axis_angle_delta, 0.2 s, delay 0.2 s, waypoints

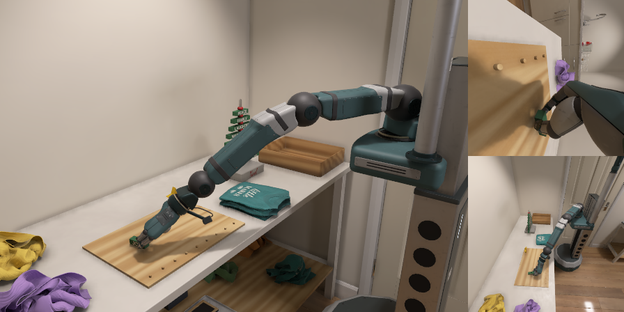R 519 669 777, 65 9 -75, -14 99 0, 7, tips 15 31 124, 16 60 125, 7 44 67. Base. Camera -277 1249 1371, 59 -73 -33, -78 -63 0

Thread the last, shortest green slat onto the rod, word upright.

position: -0.1 -1.4 3.0; rotation: 0.15 0.75 -0.65 7.0; gripper: 0.0; thumb: 0.1 1.0 -0.3; index: 0.1 -0.9 -0.3; middle: 0.0 0.0 -0.3
base: 0.0 0.0 -0.1
